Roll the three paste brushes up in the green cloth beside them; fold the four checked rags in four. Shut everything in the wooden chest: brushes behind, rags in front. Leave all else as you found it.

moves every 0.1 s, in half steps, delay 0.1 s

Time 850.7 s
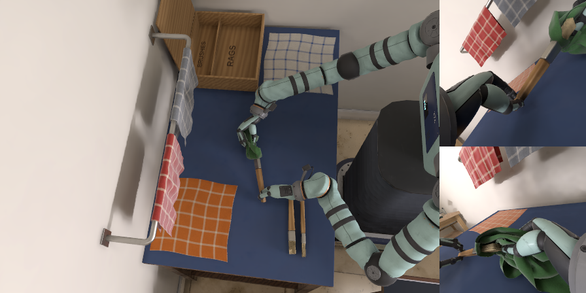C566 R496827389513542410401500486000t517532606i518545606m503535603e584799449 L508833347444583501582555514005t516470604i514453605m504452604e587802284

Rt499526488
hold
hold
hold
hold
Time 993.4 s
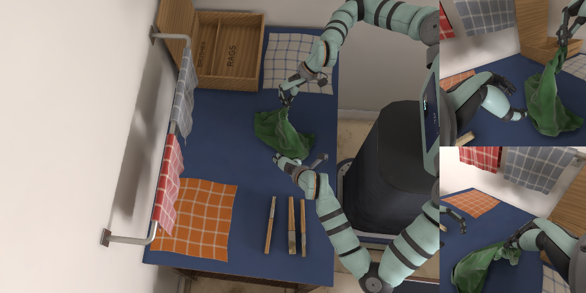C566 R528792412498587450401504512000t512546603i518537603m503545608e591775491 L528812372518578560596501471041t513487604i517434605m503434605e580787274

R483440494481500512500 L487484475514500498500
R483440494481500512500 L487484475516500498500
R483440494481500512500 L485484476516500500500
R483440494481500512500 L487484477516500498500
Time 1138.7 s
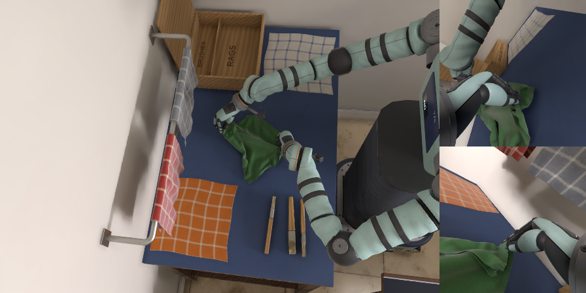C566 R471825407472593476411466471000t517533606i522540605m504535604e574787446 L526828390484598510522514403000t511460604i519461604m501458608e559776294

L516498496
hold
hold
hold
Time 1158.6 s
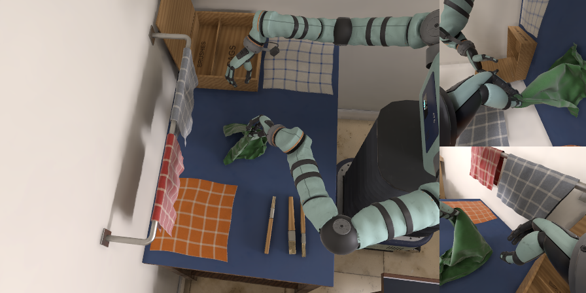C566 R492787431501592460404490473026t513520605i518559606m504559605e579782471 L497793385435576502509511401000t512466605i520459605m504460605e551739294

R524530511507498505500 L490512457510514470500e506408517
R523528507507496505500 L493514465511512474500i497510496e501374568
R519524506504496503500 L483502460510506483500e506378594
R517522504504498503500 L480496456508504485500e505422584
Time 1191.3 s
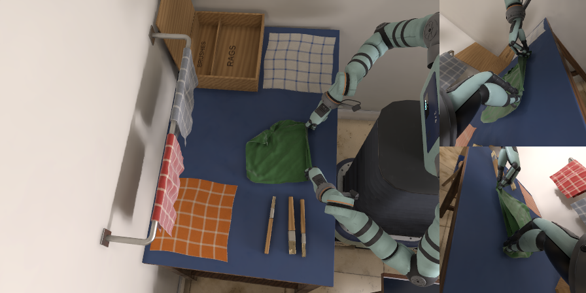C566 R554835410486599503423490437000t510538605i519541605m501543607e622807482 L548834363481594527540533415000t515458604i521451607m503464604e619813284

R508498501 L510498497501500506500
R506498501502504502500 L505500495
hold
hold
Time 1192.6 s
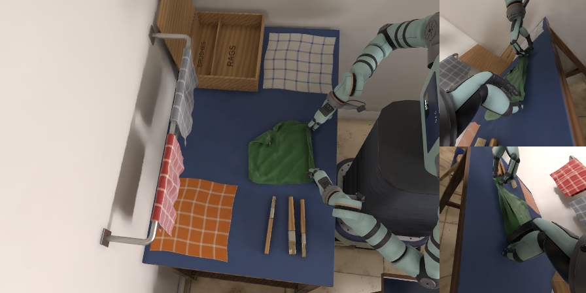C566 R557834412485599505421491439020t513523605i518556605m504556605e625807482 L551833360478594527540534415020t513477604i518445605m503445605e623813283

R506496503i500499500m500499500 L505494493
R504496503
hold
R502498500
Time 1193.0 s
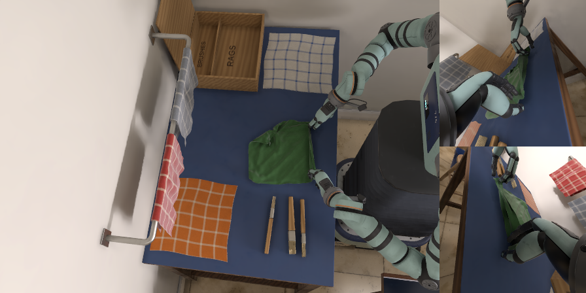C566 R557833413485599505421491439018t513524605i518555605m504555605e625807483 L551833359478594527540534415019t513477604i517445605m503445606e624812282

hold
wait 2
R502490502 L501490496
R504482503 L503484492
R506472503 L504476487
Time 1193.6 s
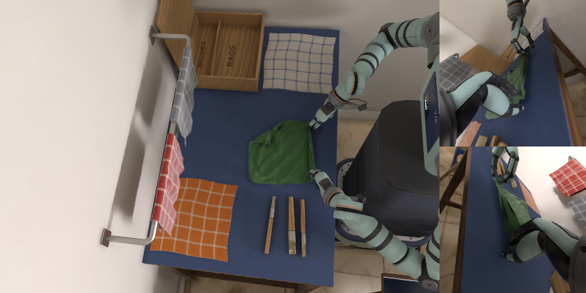C566 R558832413485599505421491439018t513524605i518555605m504555605e625806483 L551832358478594527540534415019t513477604i517445605m503445606e624812281

R507464505 L504466483
R501460508498502500500 L500460482500502500500
R493458509498504498500 L496460482500502498500
R485460510494506499500 L488462481497502494500
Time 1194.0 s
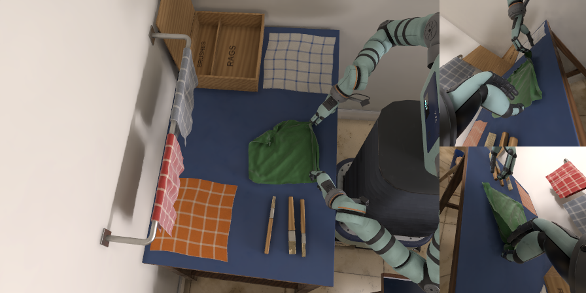C566 R558825414485599505421491440018t513524605i518555605m504555605e622804485 L551825355478594527540534415019t513477604i517445605m503445606e622809277

R477464511492510499500 L482464482497504492500
R471464512490512497500 L480466484497504492500
R471466512490512497500 L480466484497504492500
R473468512490510497500 L482466484497506492500
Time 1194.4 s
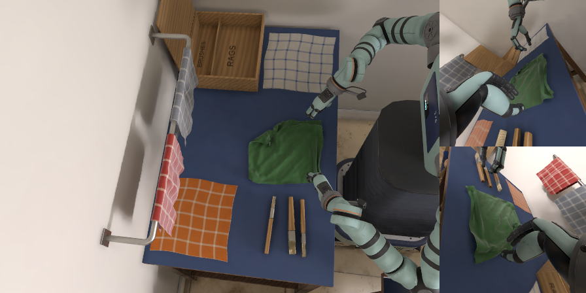C566 R552817416487599499416488447018t513524605i518555605m504555605e617802486 L547817351485595526539530413019t513477604i517445605m503445606e612805273

R475470509492510499500 L482468486497504494500
R483476506494508499500 L487476490498502496500
R491484505496504501500 L493484493498502496500
R496490502498502500500
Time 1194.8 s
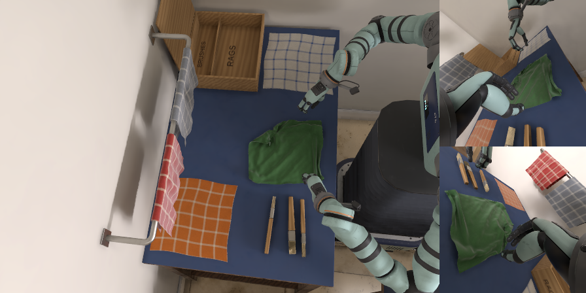C566 R547812418488599494413487453018t513524605i518555605m504555605e614800486 L544812348490597524538526411019t513477604i517445605m503445606e606801271

R500496500
hold
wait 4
L500498502
hold
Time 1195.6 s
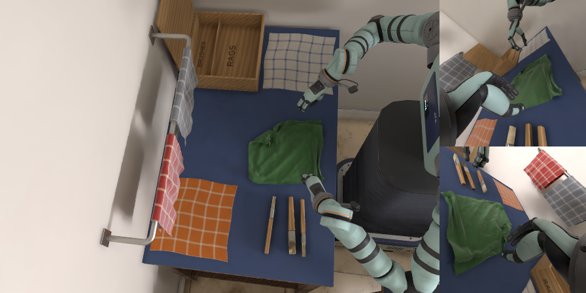C566 R547812418488599494413487453018t513524605i518555605m504555605e614800486 L543812348490597524538526411019t513477604i517445605m503445606e605801271

hold
hold
L502496502
L501492506504502503500e498500500
L500486516513508508500e500502502
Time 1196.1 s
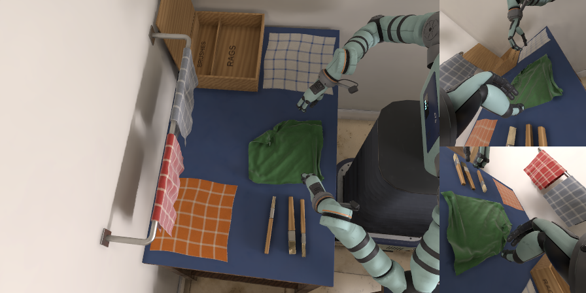C566 R547812418488599494413487453018t513524605i518555605m504555605e614800486 L543811348489596525537527411019t513477604i517445605m503445606e605801271

L498476529520512514500e501506508
L493466539529512520500e500512514
L490454546538512525500e502516518
L484440546546508530500e503518522
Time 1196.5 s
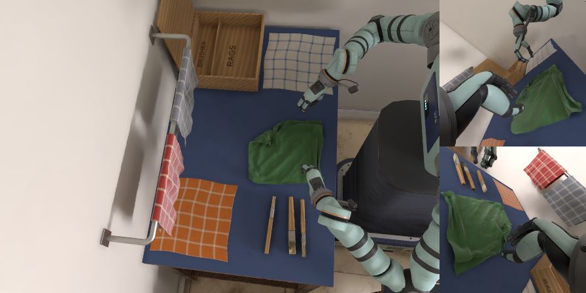C566 R547812418488599494413487453018t513524605i518555605m504555605e614800486 L541804357479586546523550416019t513477604i517445605m503445606e605803274

L475426544555500533500e505520526
L466416533559490537500e506524529
L452410516563478536500e504526534
L437412494564464530500e505526536
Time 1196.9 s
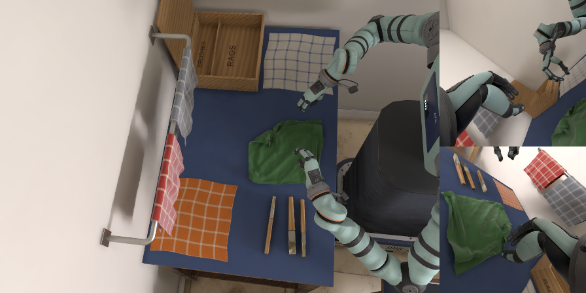C566 R547812418488599494413487453018t513524605i518555605m504555605e614800486 L532785365456551574509584447019t513477604i517445605m503445606e606808279

L423424470559450519500e505524538
L413444449553438505500e501522538
L409470433545434492500e496518535
L410500427533434476500e490512530
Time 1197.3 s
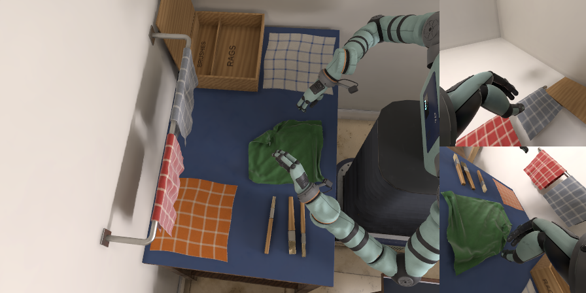C566 R547812418488599494413487453018t513524605i518555605m504555605e614800486 L512772354424521562518598489019t513477604i517445605m503445606e605811286

L418524430523440463500e485506524
L430552438514450450500e480500519
L445566451505462443500e475496511
L463578462496472436500e472492504
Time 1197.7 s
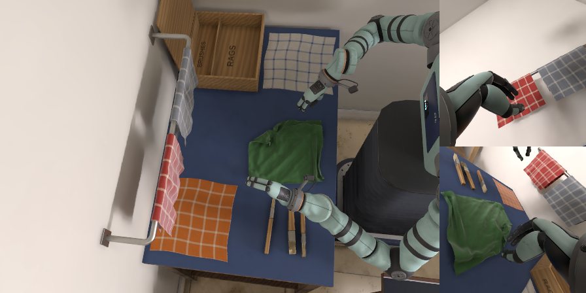C566 R547811418488599494413487453018t513524605i518555605m504555605e614800486 L496783340417544535550586512019t513477604i517445605m503445606e601811289

L484584470489480433500e471488498
L503584473483490432500e475484491
L517578476479498434500e474482487
L531568476476504439500e478482485
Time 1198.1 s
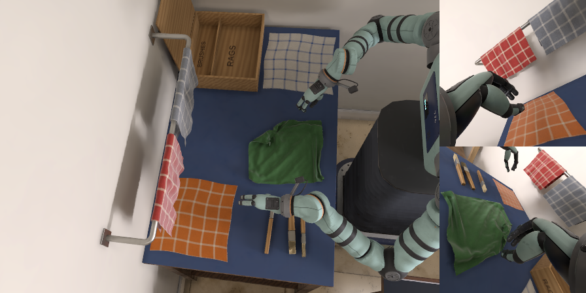C566 R547812418488599494413487453018t513524605i518555605m504555605e614800486 L496804333447582521584553511019t513477604i517445605m503445606e596808287

L539556475476510443500e480480484
L543542474477512448500e482480484
L543530474478512456500e482482484
L538520479481514464500e484484488
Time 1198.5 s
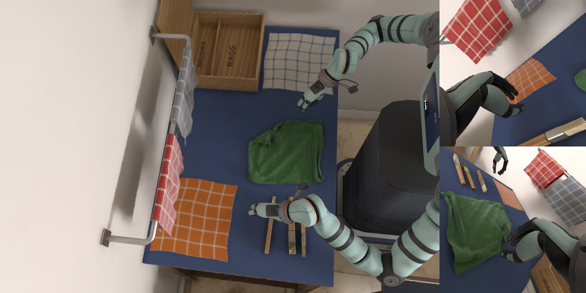C566 R547812418488599494413487453018t513524605i518555605m504555605e614800486 L506815327483598508598518497019t513476604i517445605m503445606e593804283

L530512482484512472500e487486492
L525506487489510479500e491490493
L517502492492506487500
L507500495
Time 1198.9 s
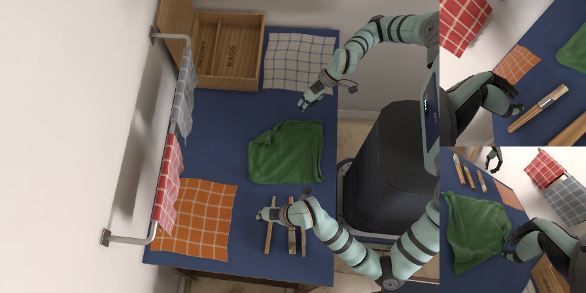C566 R547812418488599494413487453018t513524605i518555605m504555605e614800486 L512818324499600500599501488019t513477604i517445605m503445606e591802282

L504498498500502498500
L502496500
hold
hold
L502502502t500506501i500494501m500493500
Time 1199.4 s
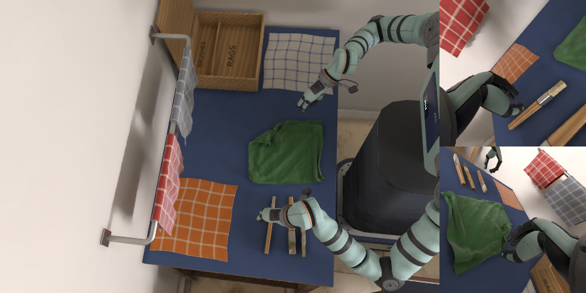C566 R547812418488599494413487453018t513524605i518555605m504555605e614800486 L512818324500600500599500487019t513477604i517445605m503445606e591802281

L502508502i500493501
L502516500t500506500
L502522500
L502524500
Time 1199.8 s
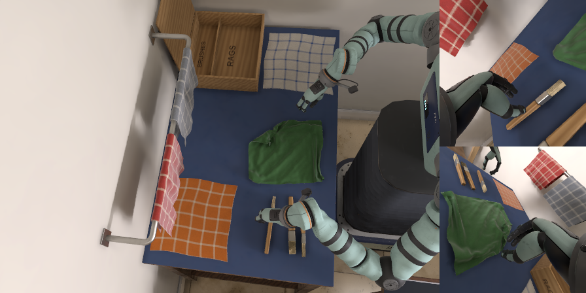C566 R547812418488599494413487453018t513524605i518555605m504555605e614800486 L512821324500600500599500487031t513482605i517439606m503439606e592803282

L502524500
L502518500
L502510500
hold
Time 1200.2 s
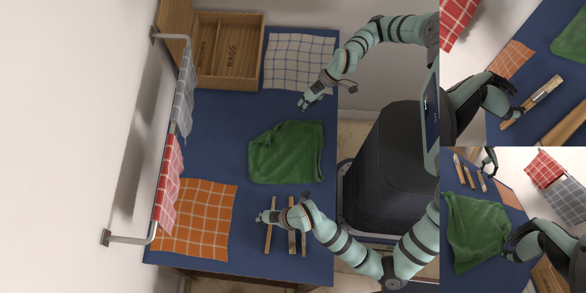C566 R547812418488599494413487453018t513524605i518555605m504555605e614800486 L512826324500600500599500487033t513483604i517438606m503438606e594804282

hold
hold
L502500500
L502504500
L504510499500498500500
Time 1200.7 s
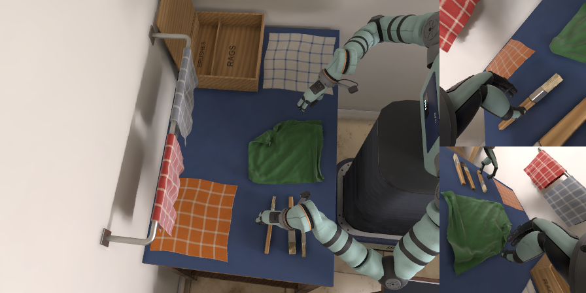C566 R547812418488599494413487453018t513524605i518555605m504555605e614800486 L512827324500600500599500487033t513483604i517438606m503438606e594805282

L504516499
L504518501
L504518499
L504518499
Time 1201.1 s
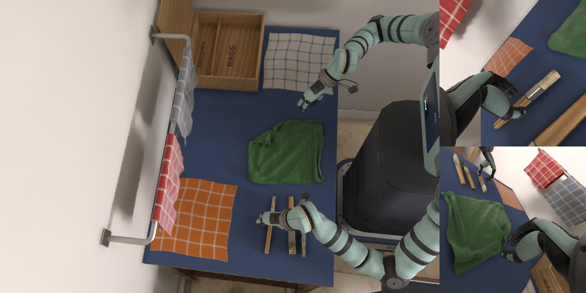C566 R547812418488599494413487453018t513524605i518555605m504555605e614800486 L512831324500600500599500488033t513483604i517438606m503438606e596806282

L504518499
L504512499
L502506500
hold
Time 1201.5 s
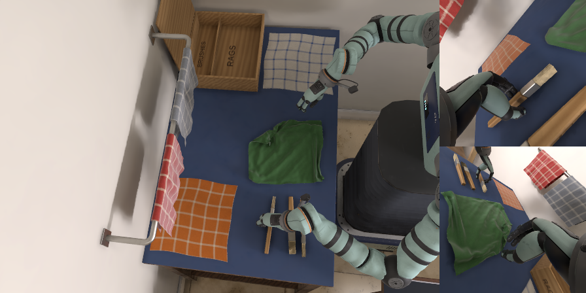C566 R547811418488599494413487453018t513524605i518555605m504555605e614800486 L513835324500600500599500488033t513483604i517438606m503438606e597807283

hold
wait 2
Lt500497500i500504500m500504500
Lt500495500i500507500m500506500
Lt500495500
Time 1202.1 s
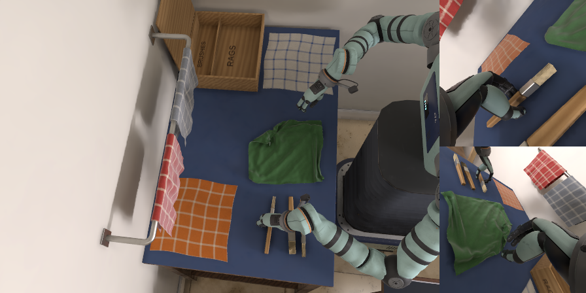C566 R547812418488599494413487453018t513524605i518555605m504555605e614800486 L513835324500600500599500488027t513481604i517442606m503441606e597807283

Lt500495500i500507500m500506500
Lt500496500i500507500m500506500
Lt500496500i500507499m500506499
Lt500496500i500507499m500506499
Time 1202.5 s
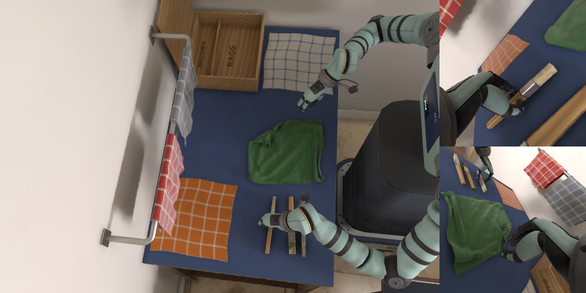C566 R547812418488599494413487453018t513524605i518555605m504555605e614800486 L512835324500600500599500488014t513476604i517450606m503449606e597807283

Lt500496500i500506500m500506500
Lt500501500i501500500
Lt500497499i500502499m500500499
Lt500491498i500505498m500500499
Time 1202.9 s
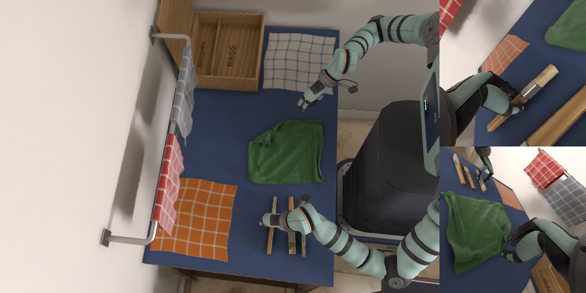C566 R547812418488599494413487453018t513524605i518555605m504555605e614800486 L512835324500600500599500488011t513476605i518453606m503452606e597806283

Lt501486496i499507497m500501498
Li499508497m500503498
Lt501487496i499509497m500505498
hold
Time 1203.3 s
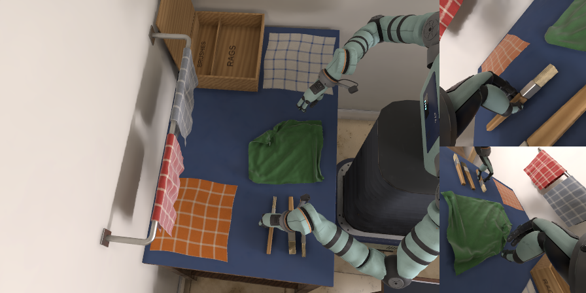C566 R547812418488599494413487453018t513524605i518555605m504555605e614800486 L513835324500600500599500488009t513473604i517453605m503451605e597807283

hold
hold
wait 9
R497496504498500500500 L502494500
R491496507 L502488500
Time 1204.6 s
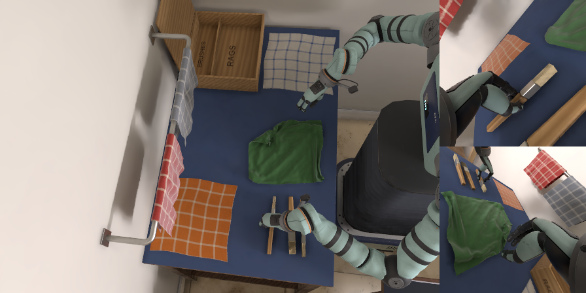C566 R547811418488599493413486453018t513524605i518555605m504555605e614800486 L513835324500600500599500488009t513474604i517453606m503452605e597806283

R485498512496498499500 L502480502
R480498517494496497500 L502476502
R474498519491496495500 L502472500
R473498522491496495500 L502470502
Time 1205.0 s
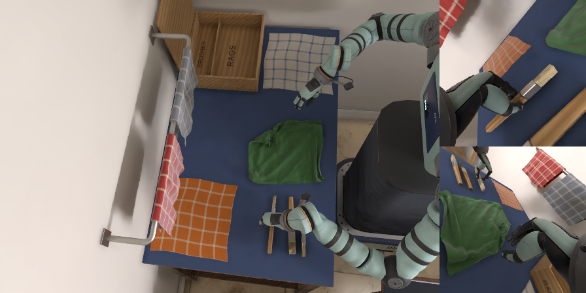C566 R542812421490599489413486452018t513524605i518555605m504555605e613798488 L513831324500600500599500488009t513474604i517453606m503452605e596806282

R473498522492496497500 L504474514
R475498521492496497500 L508478527
R477500521492496497500 L510482543
R478502521492496499500 L511488557
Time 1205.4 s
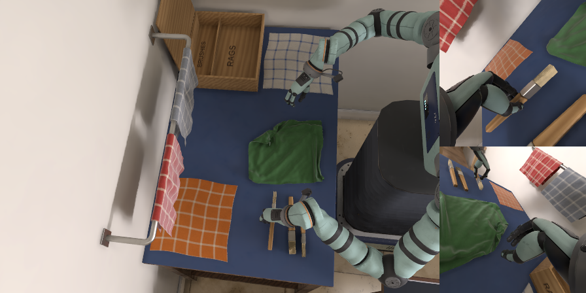C566 R536812425494598482414486450018t513524605i518555605m504555605e612795490 L513827328500600500599500488009t513474604i517453606m503452605e594806285

R478504521492496499500 L515490567
R476502519492496497500 L515490569
R476502519492496497500 L515490569
R478502519492496499500 L515492569
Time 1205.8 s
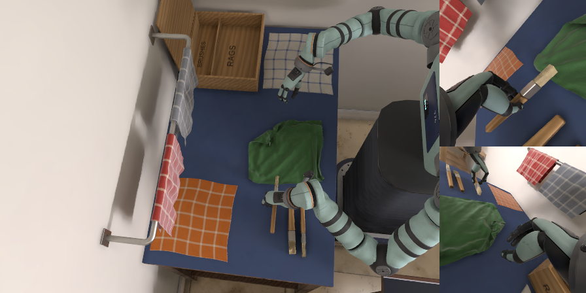C566 R531813430497597476416485448018t513524605i518555605m504555605e611794491 L516825343500600500599500488009t513474604i517453606m503452605e590809295

R480502517494496499500e493504493 L513494569
R484502514494496499500 L513496569
R487504510494498499500 L513498567
R493502505496498499500 L515500567
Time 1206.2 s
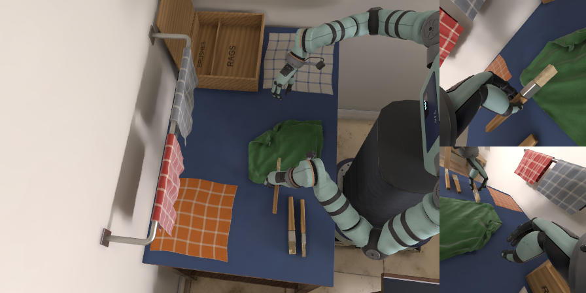C566 R526814433500595470417483447018t513524605i518555605m504555605e609795489 L519825360500600500599500488009t513474604i517453606m503452605e587811307

R494502501498500498500 L515502569
R496502501498500498500 L513504567500498500500
R498502500496500499500 L513504567i500510496e483494542
R496502499496500499500 L513504567e471484526
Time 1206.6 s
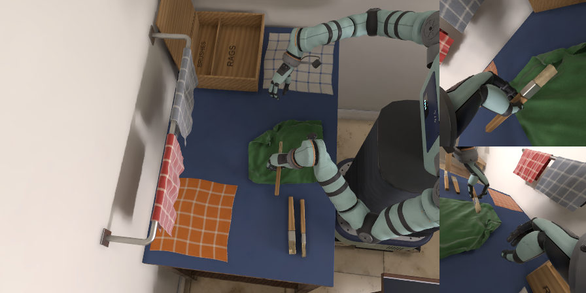C566 R525815434501595468417483446018t513524605i518555605m504555605e608795489 L521826374500600500599499489009t513474604i517453606m503452605e585811318

R496502499498498498500 L512504563e462476517
R498500498498498498500 L511502557e462474515
R498500500 L507502541e472478514
L505500526e481486509
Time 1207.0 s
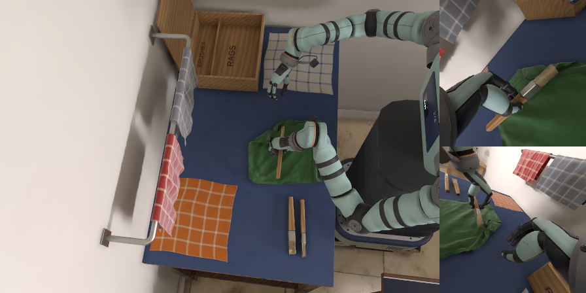C566 R524817434503594465418483446018t513524605i518555605m504555605e608795488 L523828387500600499599500489008t513474604i518453606m503452605e578806322

Le490492503
L504496501
hold
hold
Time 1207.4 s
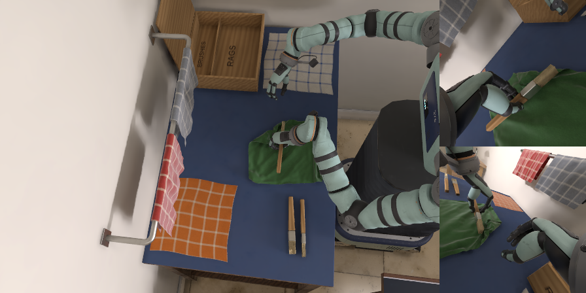C566 R523817434503594465418482446018t513524605i518555605m504555605e608795488 L523828390500600500599500489008t513474604i518453606m503452605e577806322

hold
hold
R501496496 L499496496
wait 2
R502498498
L502498498
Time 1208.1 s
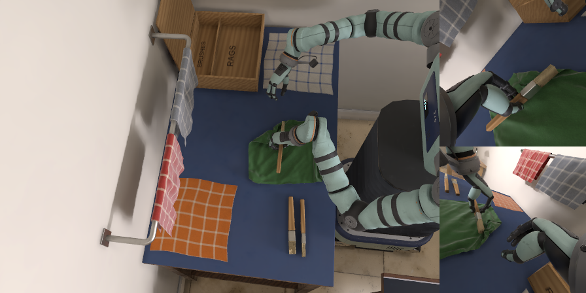C566 R523817434503594465418482446018t513524605i518555605m504555605e607795488 L523828390500600500599500489008t513474604i518453606m503452605e577805322

hold
L502498498
L502500498
L501504496
L503510496
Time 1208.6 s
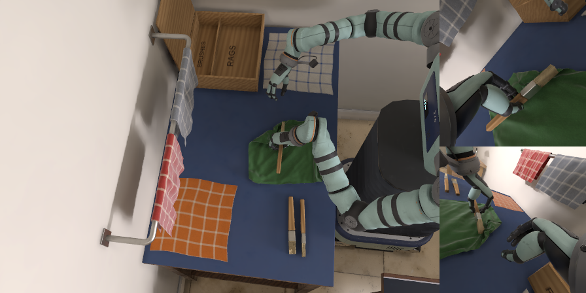C566 R523817434503594465418482446018t513524605i518555605m504555605e607795488 L523829389500600500599500489008t513474604i518453606m503452605e577806322

L503512496
L501514496
L501514496
L504514498
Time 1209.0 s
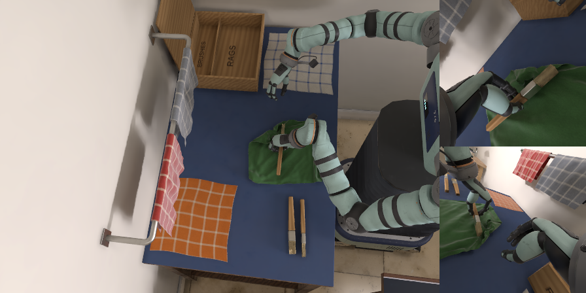C566 R523817434503594465418482446018t513524605i518555605m504555605e607795488 L523833389500600500599500489008t513474604i518453606m503452605e578806321

L504510498
L502506498
hold
L502498498
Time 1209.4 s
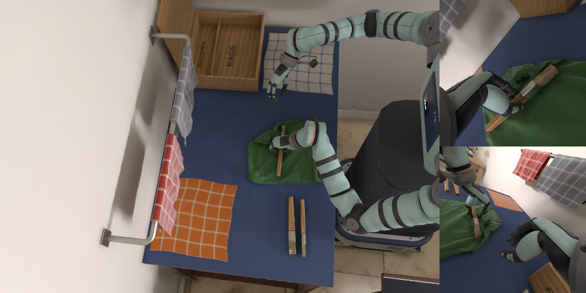C566 R523817434503594465418482446018t513524605i518555605m504555605e607795488 L523835389500600500599500489008t513474604i518453606m503452605e578807320

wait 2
Lt501494498i500505498m500502499
Lt500501500i500501500m500501500
Li500499500m500499500
Lt500501500i500498500m500498500
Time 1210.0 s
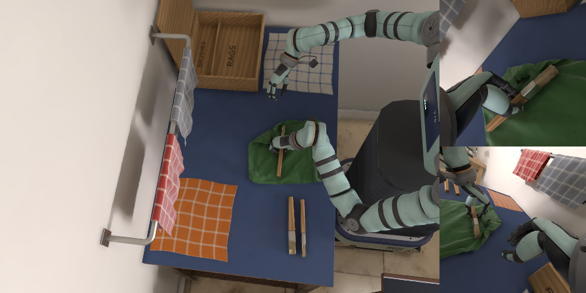C566 R523817434503594465418482446018t513524605i518555605m504555605e607795488 L523835389500600500599500489011t513476605i518453606m503452605e578807320

Lt500501500i500497500m500497500
Lt500502500i500497500m500497500
Lt500505500i500491500m500493500
Lt500504500
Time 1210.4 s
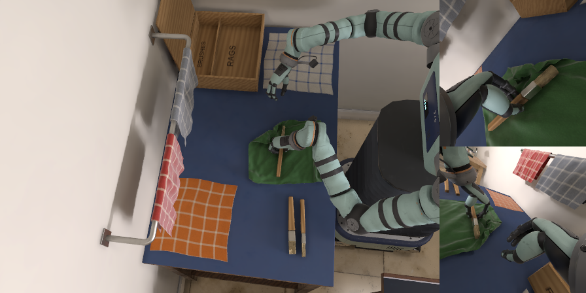C566 R523817434503594465418482446018t513524605i518555605m504555605e607795488 L523835389500600500599500489018t513478605i518448606m503447605e578807320

Lt500501500i500495500
Lt500499500m501498500
hold
hold
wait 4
